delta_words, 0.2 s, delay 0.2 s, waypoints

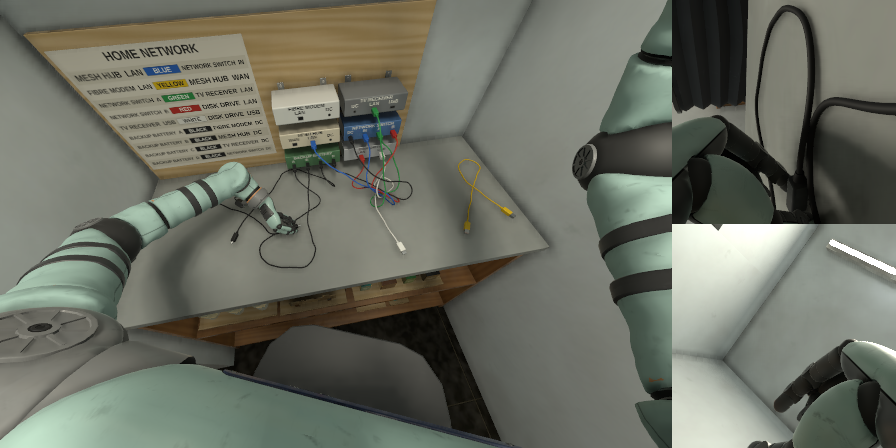R 134 -233 335, -57 -37 73, -25 -77 -58, 16, tips 13 20 104, 12 60 105, 6 36 63. L -141 568 366, 62 75 22, -33 0 94, 8, tips 11 -25 105, 12 -56 106, 6 -36 62. Base. Head 12 51. Camera 579, -2 84 55, 100 2 0

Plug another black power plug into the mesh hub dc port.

R left 1 away 1 tipaway 0 open 1t501500500i500500500m500500500 L up 11 away 1 tipaway 0 close 8t501492500i501510500m500500499 B500500500 E500499
